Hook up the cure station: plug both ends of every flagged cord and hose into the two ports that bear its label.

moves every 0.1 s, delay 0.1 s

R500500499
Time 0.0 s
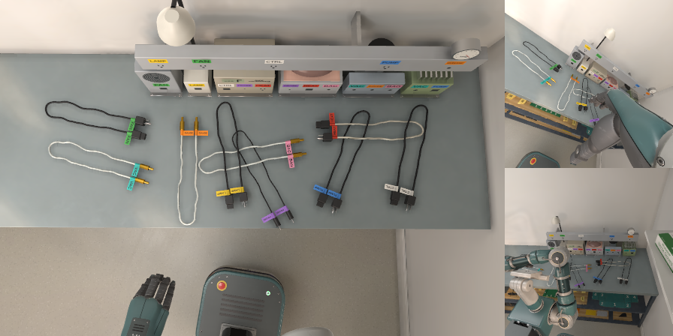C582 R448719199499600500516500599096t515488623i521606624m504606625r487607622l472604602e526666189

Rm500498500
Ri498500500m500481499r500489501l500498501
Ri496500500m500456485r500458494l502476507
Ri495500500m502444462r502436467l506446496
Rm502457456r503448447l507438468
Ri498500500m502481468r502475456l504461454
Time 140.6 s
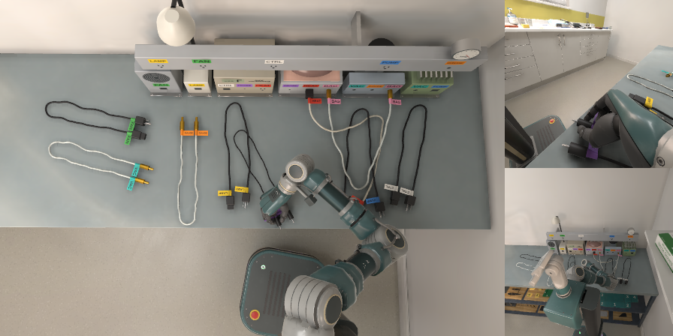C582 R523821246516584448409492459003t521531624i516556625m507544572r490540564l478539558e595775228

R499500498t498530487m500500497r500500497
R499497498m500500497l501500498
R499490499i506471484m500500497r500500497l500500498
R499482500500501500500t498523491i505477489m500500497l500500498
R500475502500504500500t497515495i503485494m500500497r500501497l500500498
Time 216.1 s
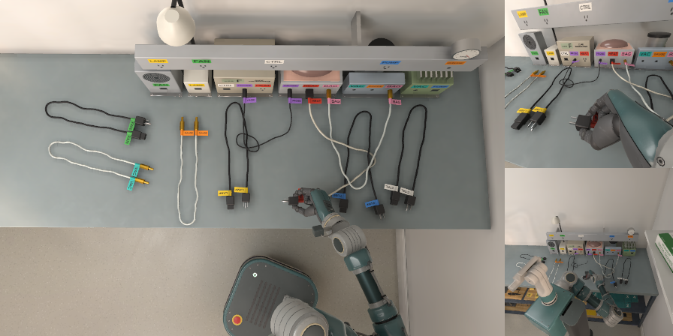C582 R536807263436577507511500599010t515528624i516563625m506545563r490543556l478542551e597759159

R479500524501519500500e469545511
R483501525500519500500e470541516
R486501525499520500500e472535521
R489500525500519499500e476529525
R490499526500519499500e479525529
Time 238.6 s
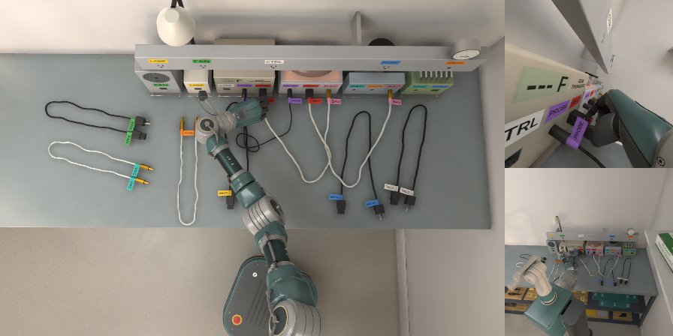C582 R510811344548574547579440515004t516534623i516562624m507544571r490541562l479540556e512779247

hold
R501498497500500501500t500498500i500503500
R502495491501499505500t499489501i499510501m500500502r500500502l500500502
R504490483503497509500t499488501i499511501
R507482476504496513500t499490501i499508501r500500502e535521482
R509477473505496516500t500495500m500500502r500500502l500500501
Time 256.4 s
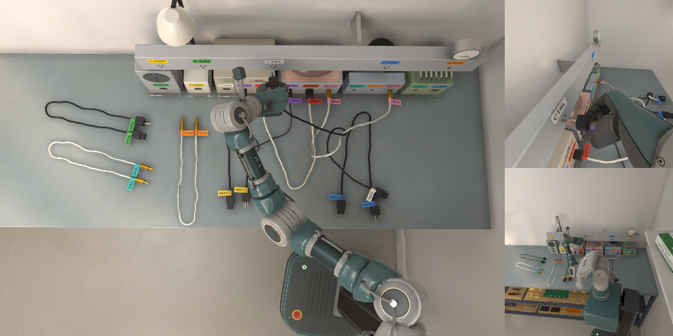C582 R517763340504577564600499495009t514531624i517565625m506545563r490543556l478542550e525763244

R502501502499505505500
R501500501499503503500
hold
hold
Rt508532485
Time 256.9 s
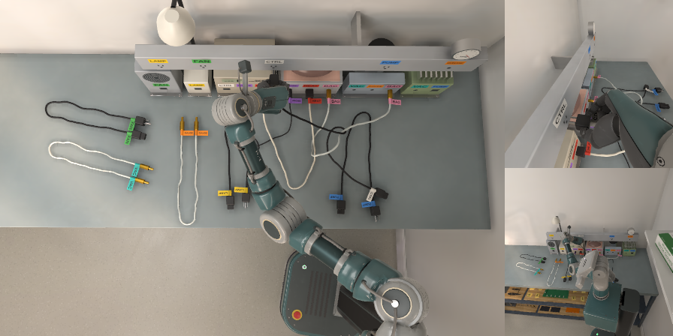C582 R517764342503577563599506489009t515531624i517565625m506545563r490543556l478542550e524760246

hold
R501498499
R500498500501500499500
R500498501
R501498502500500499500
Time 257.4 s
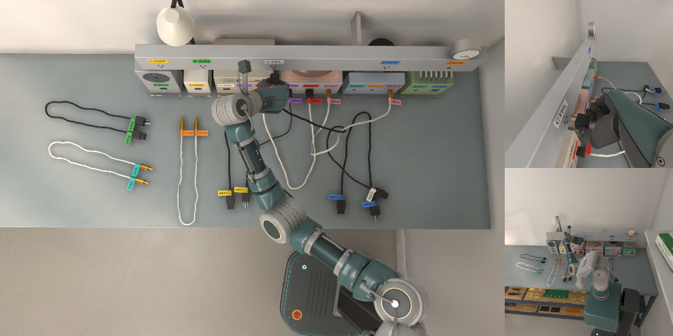C582 R517764342503577564599505489009t518531624i517565625m506545563r490543556l478542550e524759246

R501498502
R501499501
R501499502
R501499503499501500500
hold
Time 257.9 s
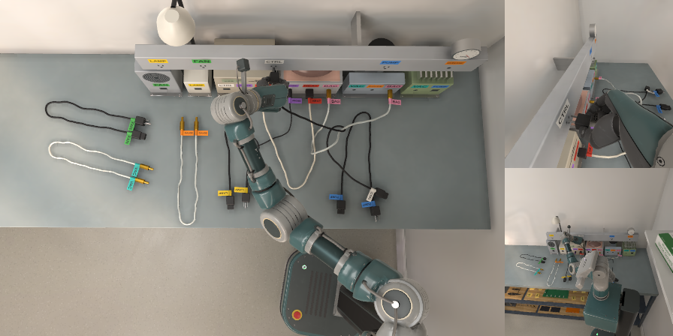C582 R517763343504577563599504489009t517531624i517565625m506545563r490543556l478542550e524758247

hold
hold
hold
R501500499501500501500t506531487
R501501497
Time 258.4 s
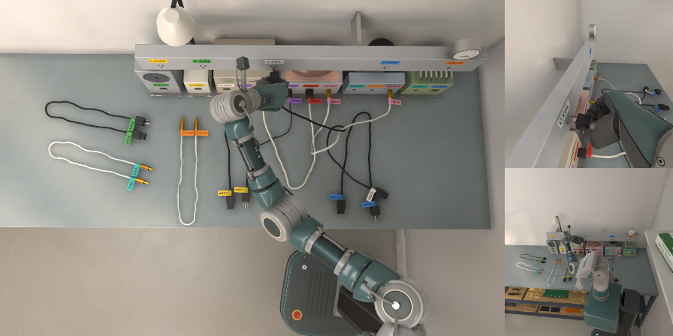C582 R517763344504578563599505488009t517531624i517565625m506545563r490543556l478542550e524758247

R500502497
R498501498
R499500499
R500499500
R501498501
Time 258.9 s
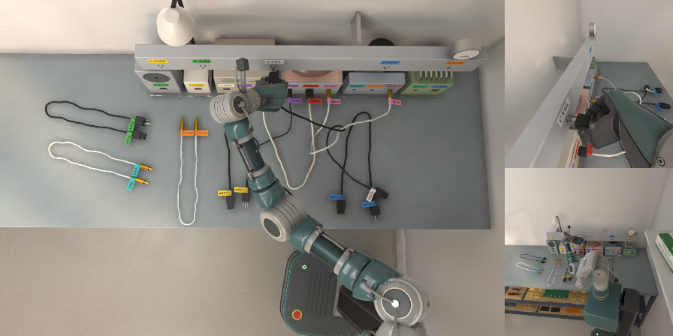C582 R516764344504577563599505488009t517531624i517565625m506545563r490543556l478542550e524758247

R501498501
hold
hold
R500498501498501500500
R499497503496502500500
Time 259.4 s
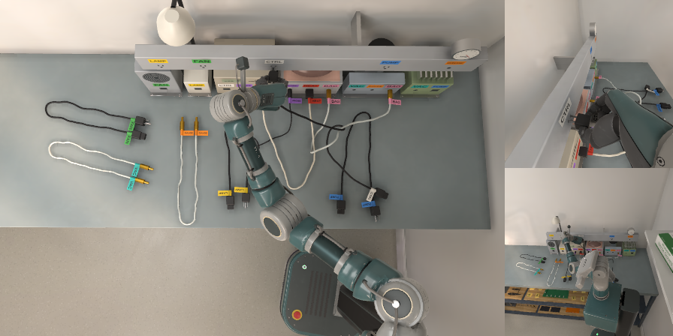C582 R516764344504578563599505488009t517531624i517565625m506545563r490543556l478542550e524758248

R498497505497502500500
R497498507498501500500
R497499508
R497500509
R497501508
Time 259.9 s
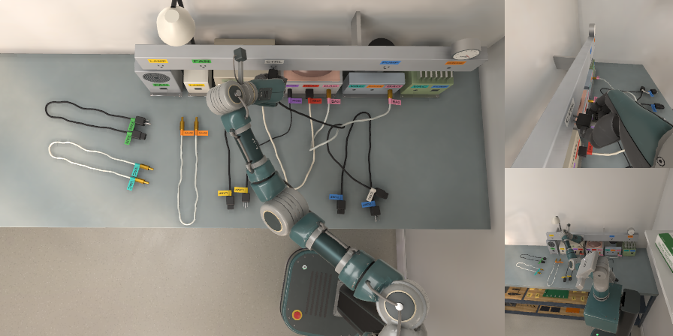C582 R515763346506581559599503485008t515533624i516567625m506545563r490543556l478542550e524751252

Rt504530486
hold
hold
hold
hold
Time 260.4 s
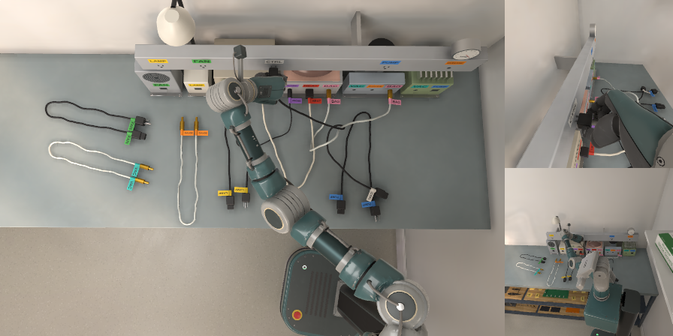C582 R516763348507581559599503485007t513535623i516569625m506545563r490543556l478542550e524749253

hold
R500501499
R502501497t505521492i504472490
R502501497t501508498i500490498
Rt499500500i499501500
Rt499499500i499502500
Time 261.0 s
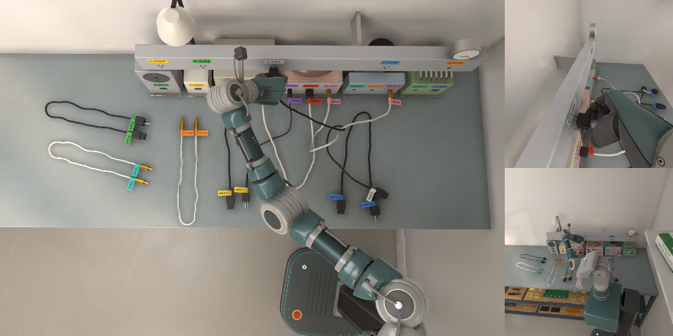C582 R516763347506580559599504485008t514534623i518569626m506545563r490543556l478542550e524751252

Rt500499500i500502500
Rt500498500i500501500
Rt500493500i499504500m500500502r500499501l500499501
Rt501489500i499506499m500499505r500499502l501497503
Rt502490501m500498507r500498506l500499504
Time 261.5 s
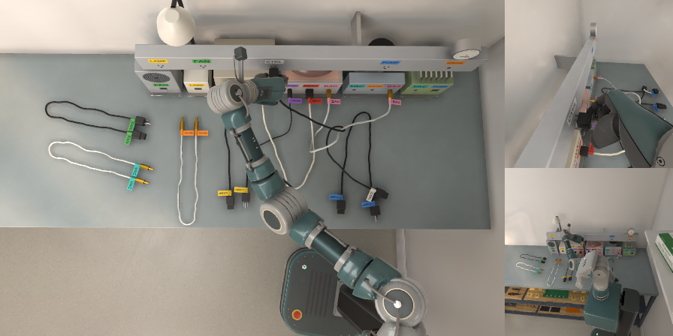C582 R515764347505580559599504486013t513531623i516573626m506545563r490543556l478542551e524752252

Rt502493501i500501500m500499508r500499504l501498504
R502499498500499499500i500499500l501499505
R501498498497497494500i500498500m500500504r500498503l501499504
R500498499495495489500m500500502r500498503l500500503
R500498499494494486500r500499503l500500502
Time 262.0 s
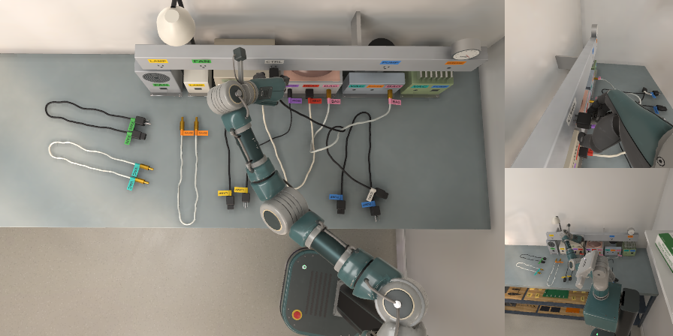C582 R516764347507581558599500488025t515520624i515576625m506543573r490541562l479539557e524752252

R500499499494493485500i500498500r500500502
R501498499494493485500
R501499498494494485500r500501501
R500499497495495484500r500501501
R499500497496495484500
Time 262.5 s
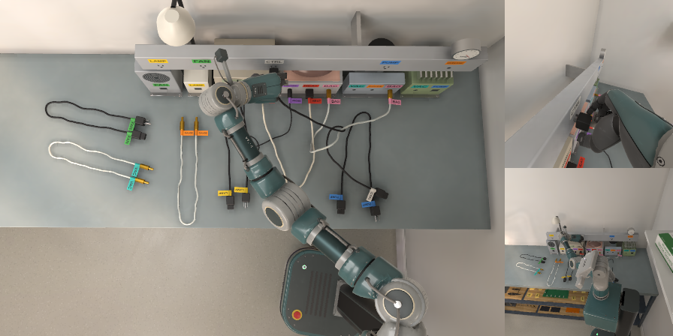C582 R516763347524583550596472501024t515520624i515574625m506543574r490540565l479539559e525751254

R500500494496495484500r500500501
R501500490496495484500t500503500i499498500
R501500488497495485500t500505500i499496500
R501499489498496487500i500496500
R501499493499498492500t500504500i500495500
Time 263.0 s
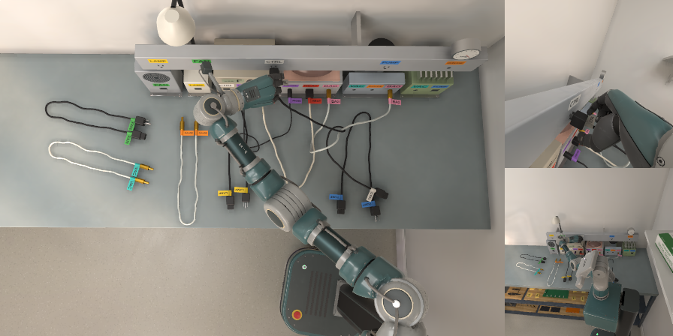C582 R516764344543577547583446512021t515522624i515573625m506543574r490540566l479539559e527754253

Rt500503500i500495500
R502499498t500501500i500499500
Rt501508498i501493498m500500499r500500499
Rt501517495i502483495m500500497r500500497l500501498
R501499498t503526491i504474491l501500497
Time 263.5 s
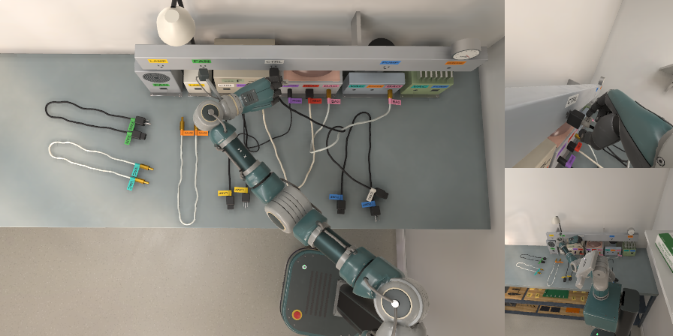C582 R516763342548574547579440515013t515527624i515568625m506543574r490540566l479539559e527756252

Rt503524490i504476490m500500497r500500497l501501497
Rt502513495i502489495m500500497r500500497l501501497
Rt500508498i500493498m500500497r500500497
Rt501513495i501488495m500500497r500500497l500500498
Rt501514494i502487494m500500497r500500497l500500498
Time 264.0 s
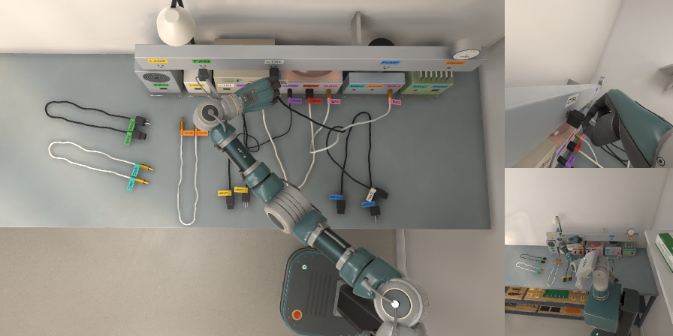C582 R516763342548574547579440514000t516542620i517553621m506543569r490540561l479540555e527756252

R501500502t501511495i502489495m500500497l500500498
R500500506t500500501i500502501m500500506r500500506l500499505
R500500508t501510497i501492497m500500505r499501504l500499504
R500501510t502513496i502489496m500501501r499502501l500500501
R500502511t501508497i501493498m500500497r500501498
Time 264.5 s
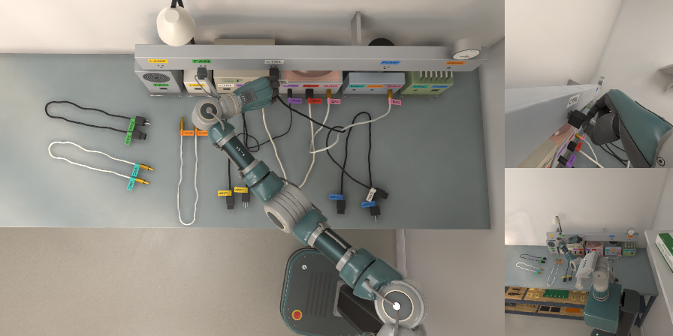C582 R515763343548574547579440514000t516543621i517554622m506543571r490540563l479539557e527753254

R500502512t500501500i500499500m500500497r500501497
R500503513t500496501i500503501r500500499
R500503513m500500501r500500501l500500501
R500504511i500501501m500500502
R501504511
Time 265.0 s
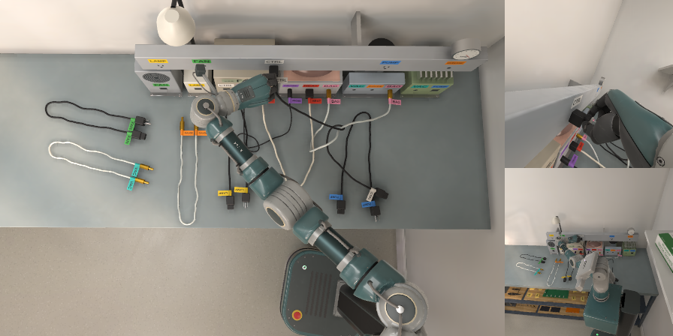C582 R514763344549574546579440514000t516542622i516558623m506544568r490541561l478540555e526746257

R501505511
Rm500500501
R506501507
R510499503
R509499499r500500501l501500501
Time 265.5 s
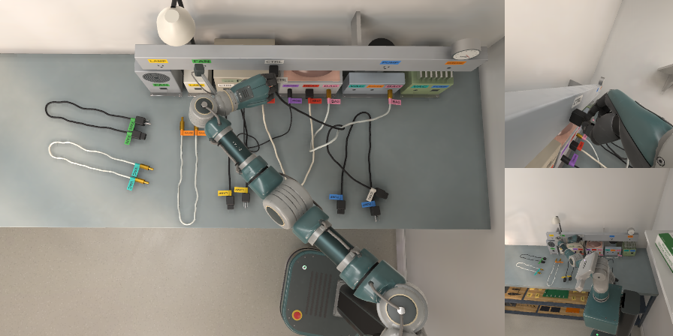C582 R514763345549574546579440513000t516541622i516558624m507543570r490541562l478540556e526746257

R507500497
R506500497t500501500
hold
Ri499502501
R503500498
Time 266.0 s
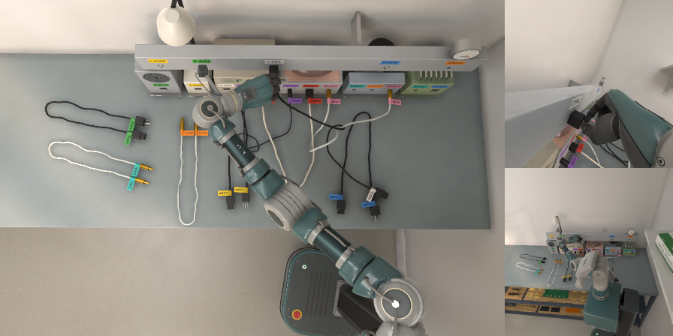C582 R516763344548574547579440514000t517540622i517555623m507543570r490541563l479540557e527754254

Rt499501500i500499500
Ri500499500
Rt500499500i500500499
Rt500498500i500502500
Rt499497500i500503500
Rt499497500i500503500
Rt499495500i500504500
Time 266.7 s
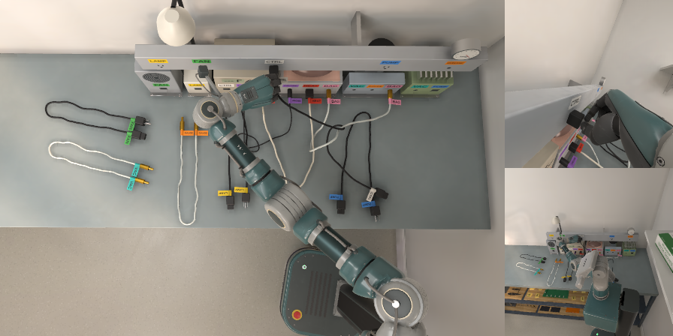C582 R516763344548574547579440514000t518539622i516557623m507544570r490541563l479540557e527754254

Rt499496500i500501500
hold
Rt499496501i499502501m500500501r500500501l500500501
R501497497t499493501i499507501m500500502r500500502l500500502
R497490490502498503500t499487502i499513502
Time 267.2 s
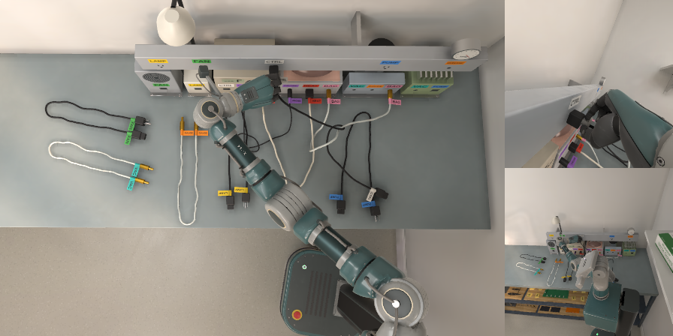C582 R516763344548574547579440514004t516533623i516561624m507543571r490541563l479540557e527754254

R494484481504497506500t499489501m500500502r500500502
R497485474506497510500m500500502r500499501l500499501e496521477
R505491471507498513500i500503500r500499501e496525471
R515500470506505512500t500498500e494519471
R523507471504514508500t500499500e491508476
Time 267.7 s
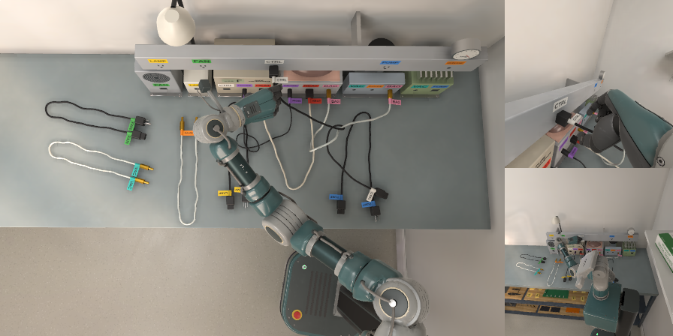C582 R515758333533576555587453513022t515521624i515573626m507543574r490540566l479539559e526764244

R526512475502518506500e488499482
R525514479501519505500e492497489
R525515481501519504500e496498496
R525515482500519504500e495496496
R525515481501519504500e494495496
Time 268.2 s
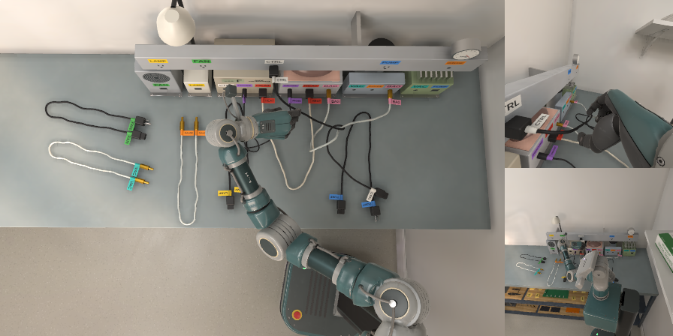C582 R528765321542578546591462482023t515520624i515574625m507543574r490540566l478539559e522767234

R525515481502519504500e493494495
R525515481502519504500e492492495
R526515482502519504500e491489496
R526515482502519503500e491488497
R525515482502519503500e491487498
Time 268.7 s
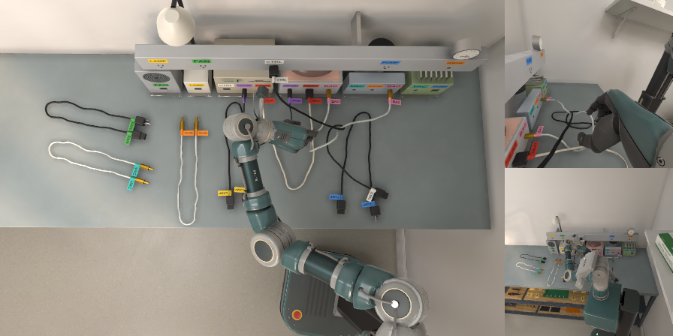C582 R542774312549581533582470450023t515520624i515574625m507543574r490540566l478539559e518764230

R525515482503519503500e491486500
R525515481503518503500e492486501
R526515481503518503500e493485503
R526515482504519503500e494483506
R526514482504519502500e495483509
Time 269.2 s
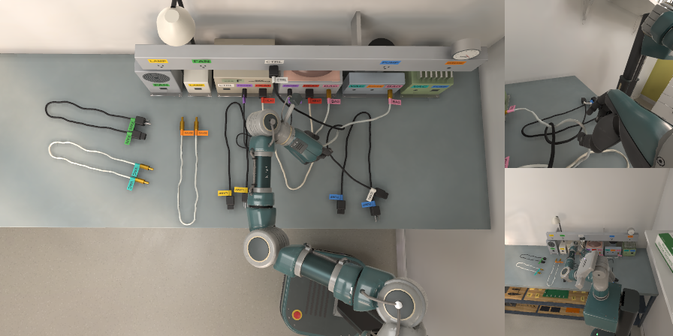C582 R555783302554582519561478424023t515520624i515574625m507543574r490540566l478539559e513757228

R526514482504518502500e496482511
R525511482504518502500e497480513
R525508482504519502500e498479515
R526507481504519501500e502489515
R526506481504518501500e505498514
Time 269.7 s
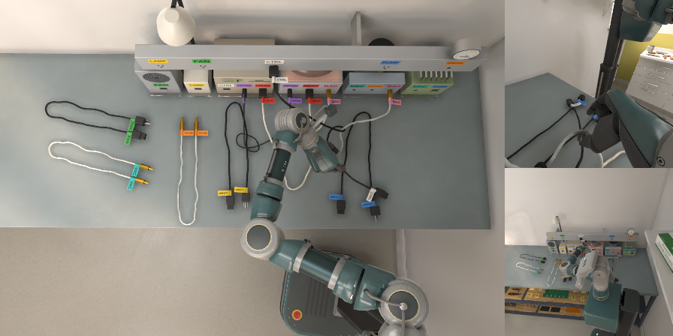C582 R569789292555583507532486406024t515520624i515574625m507543574r490540566l478539559e511746233

R526506482504518500500e508503515
R526508482504519500500
R526512481504519500500
R526516481504518500500
R526520481504518499500t501503500
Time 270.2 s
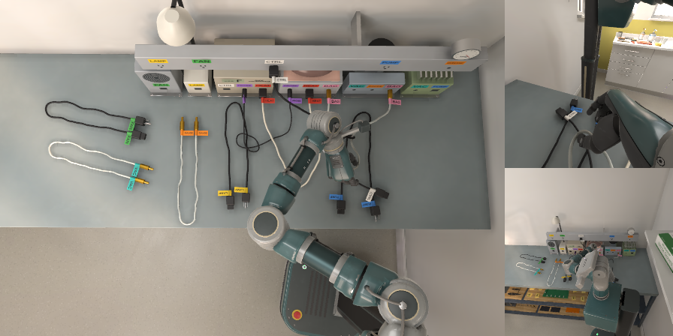C582 R584796281555583493495495400026t514518624i515574625m507543574r490540566l478539559e515749241

R525524482504518499500
R521524485504515499500t501503500e514509515
R516520489503511500500t501503500
R509511493502506500500
R503503497
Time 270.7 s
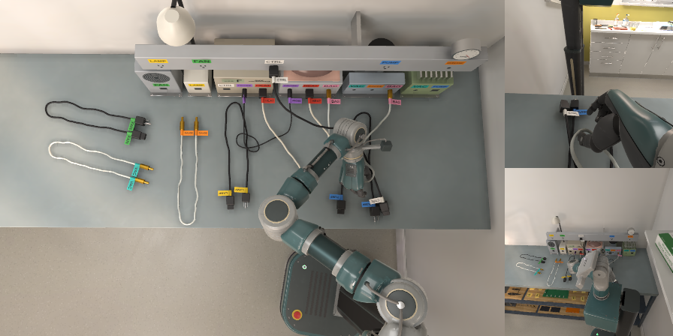C582 R593807275553583484471500404023t515521624i515574625m507543574r490540566l478539559e521753246

hold
Rt501500500
Rt501499500
Rt500499500
hold
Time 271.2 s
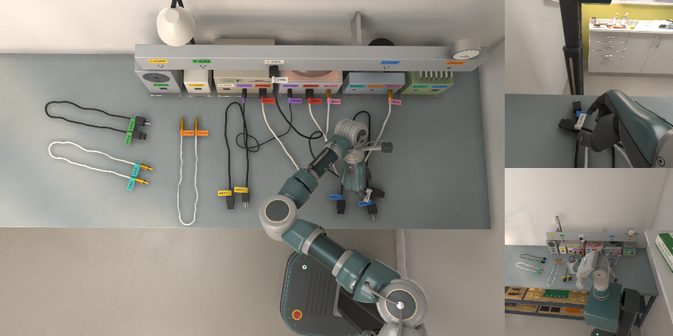C582 R593807275553583484471501404023t516521624i515574625m507543574r490540566l478539559e521754247

R501500500
hold
R501500499
hold
hold
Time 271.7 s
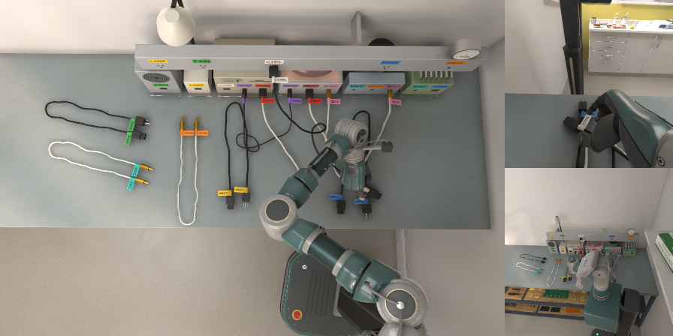C582 R593807275553583484471501404023t515520624i515574625m507543574r490540566l478539559e521754247

hold
hold
hold
hold
hold
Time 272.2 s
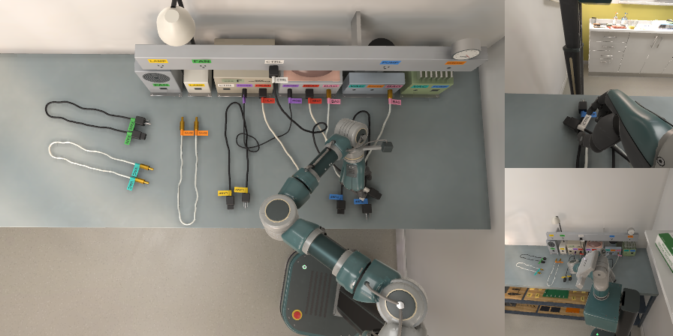C582 R593807275553583484471501404023t515520624i515574625m507543574r490540566l478539559e521754247

hold
hold
hold
hold
hold
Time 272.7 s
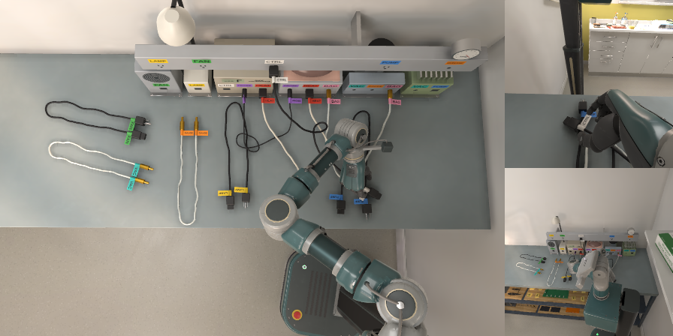C582 R593807275553583484471501404023t515520624i515574625m507543574r490540566l478539559e521754247

hold
hold
hold
R507505495499501500500i500499500
R513511492498503500500
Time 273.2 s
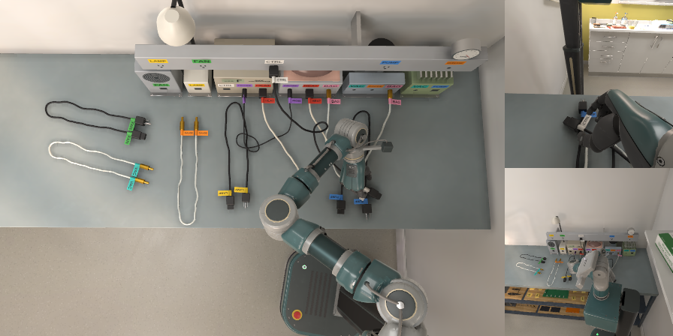C582 R593807275553583484471500404023t515520624i515574625m507543574r490540566l478539559e521754247

R517517491498503501500
R518520491499503501500
R513519493
R507515496500501500500
R503508498
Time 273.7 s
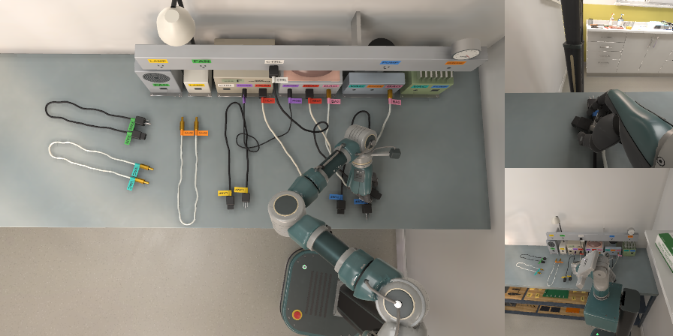C582 R601817271552583480467498406023t515520624i516573625m507543574r490540566l478539559e527759249

R502503499
hold
hold
Rt500503500i500498500
Rt500505500i500495500
hold
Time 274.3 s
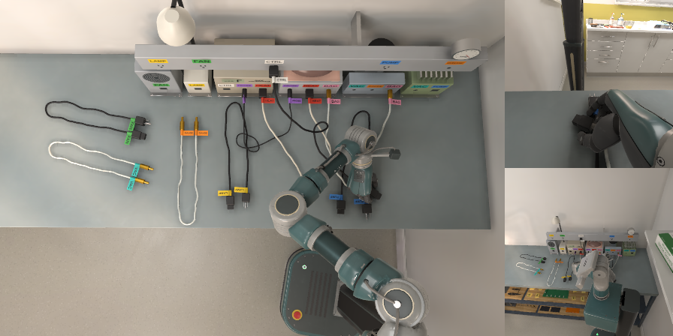C582 R601818271552583479466498406021t515522624i516572625m507543574r490540566l478539559e528761250

Rt499505500i499495500
Rt499504500i499495500
Rt500504500i500495500
Rt500502500i500494500
Rt501512497i502488497m500500499r500500499l500501499
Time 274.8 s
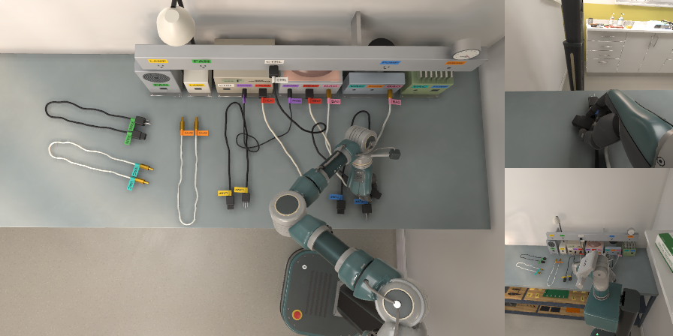C582 R601818271552583479466498406013t515527625i515566626m507543574r490540566l479539559e528761250

Rt502525491i504476490m500500497r500500497l501501498
Rt504535485i506468484l501501497
R500498499m500500497r500500497
R500490498t504535485i506467484m500500497r500500497l500500498
R500480498500499500500t504534485m500500497r500500497l500500498
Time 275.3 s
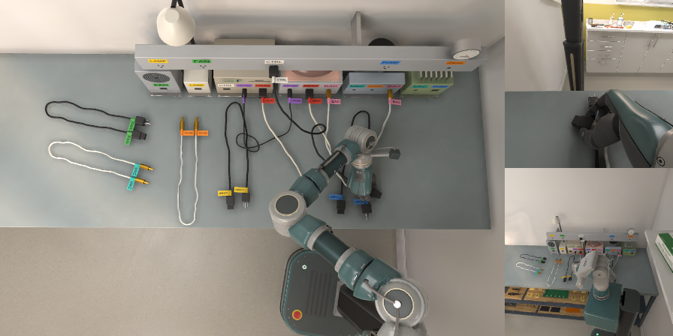C582 R601818271552583479466498406009t515529624i516564625m507544571r490540562l479540556e528761250

R500468497500496499500m500500497r500500497l500500498
R499459495500493498500e485486492
R496458492500489497500t507534485i505467484m500500497r500501497l500501498e480487483
R495462491499486496500e479491475
R495464490499484495500m500500497l500501498e480495470
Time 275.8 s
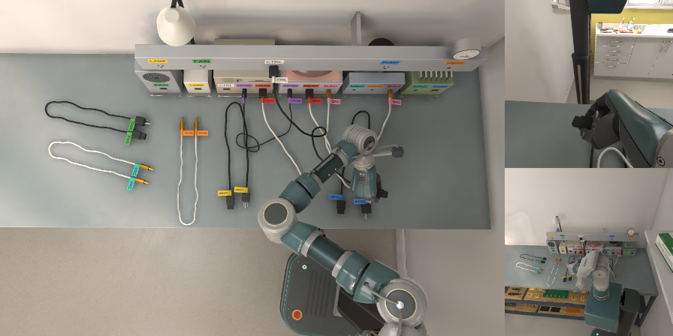C582 R600799269557581487479499402009t513530624i516564625m507544566r490541558l479540553e521755245

R495465490500483494500e481495468
R495465490500483495500i506468485m500501498r499501499l500501498
R496465490500484495500
R496466490501484495500
R496468490501485495500r500501499
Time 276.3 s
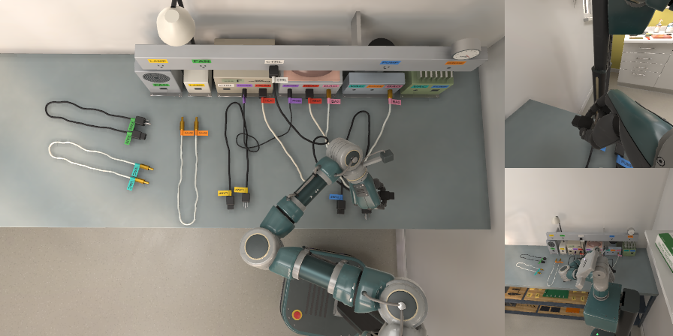C582 R597780265565576506509499400010t515529624i516564625m507545563r490542557l478542551e510751227

R497473491501488496500
R499480493501491497500e494494480
R500490497500495498500
hold
hold
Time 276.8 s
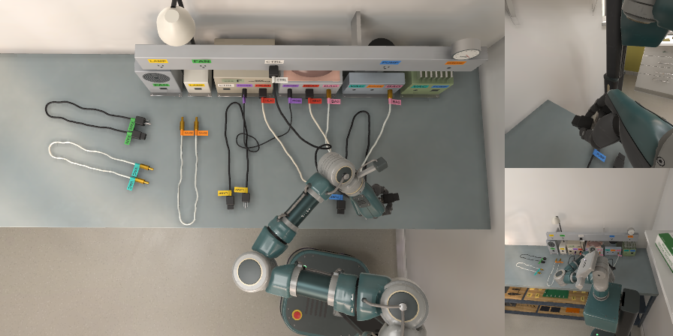C582 R596769262567572518527500404010t515529624i516564625m507545563r490542556l478542551e506748214

hold
R501499498
B501500500
B503501500
B508502500
B514504500
